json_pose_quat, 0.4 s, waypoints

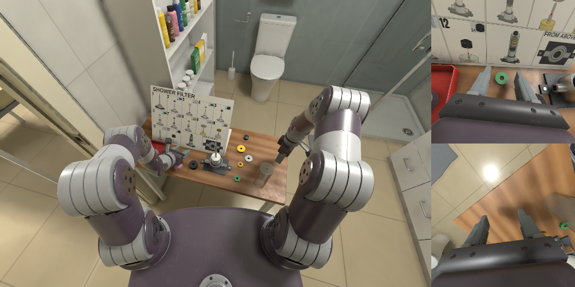R 432 -320 91, 0 0 -100, -77 64 0, 64. L 491 170 42, 73 -31 -61, -39 -92 0, 52. Base. Head 0 56. Camera 13 -1 818, 56 0 -83, 0 -100 0
{"right": {"position": [0.432, -0.320, 0.091], "rotation": [0.001, -0.422, 0.906, -0.001], "gripper": 0.064}, "left": {"position": [0.491, 0.170, 0.042], "rotation": [0.088, 0.880, -0.179, 0.431], "gripper": 0.052}, "base": [0.000, 0.000, 0.000], "head": [-0.002, 0.978]}

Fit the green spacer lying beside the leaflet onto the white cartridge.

{"left": {"position": [0.501, 0.166, 0.020], "rotation": [0.086, 0.879, -0.182, 0.432]}, "head": [-0.001, 0.976]}
